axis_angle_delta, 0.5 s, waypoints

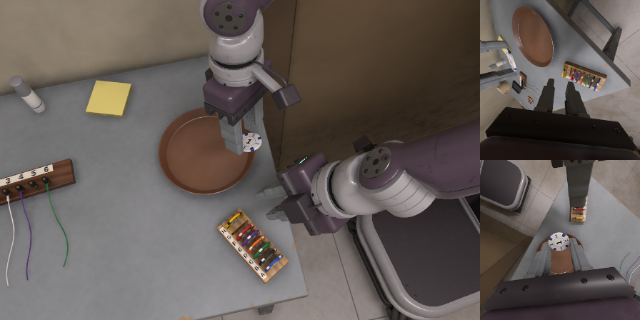R 571 -177 156, 5 25 -97, 81 56 19, 38. L 565 -69 128, 48 -34 -81, -21 85 -48, 24. Camera 651 114 727, -10 -40 -91, -95 32 -4

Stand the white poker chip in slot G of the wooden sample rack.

right position: -1.2 1.4 2.2; rotation: 0.33 0.16 -0.93 12.0; gripper: 3.5
left position: -1.7 -2.6 3.2; rotation: -0.94 -0.15 -0.32 22.7
